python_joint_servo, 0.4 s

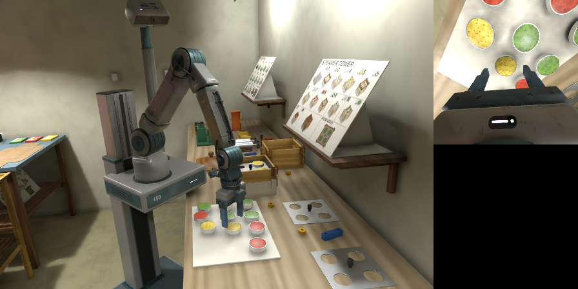R joints -12 33 -12 121 14 26 -13, 483 16 65, 0 0 -100, -3 100 0, 76. Torso joints 518. Base. Camera 1078 -683 615, -65 70 -29, 74 67 -6
arm.servo_j([-0.210, 0.584, -0.206, 2.120, 0.252, 0.460, -0.220])
arm.gripper.move(0.076)
torso.move(0.518)
base.move(0.000, 0.000, 0.000)

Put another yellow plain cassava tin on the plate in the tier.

arm.servo_j([-0.193, 0.659, -0.185, 2.115, 0.295, 0.391, -0.260])
